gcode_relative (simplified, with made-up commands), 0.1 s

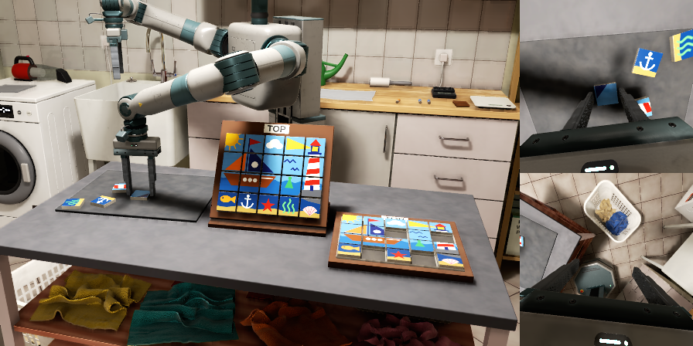R 508 -279 301, 0 0 -100, -36 -93 0, 128. L 619 250 28, 0 0 -100, 81 -59 0, 60. Base. Camera 1040 1654 610, -48 -81 -35, -86 51 0

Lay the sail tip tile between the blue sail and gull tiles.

T2 G91 G1 X-0.3 Y0.5 Z0.2 A0.0 B0.0 C0.0 S44.1
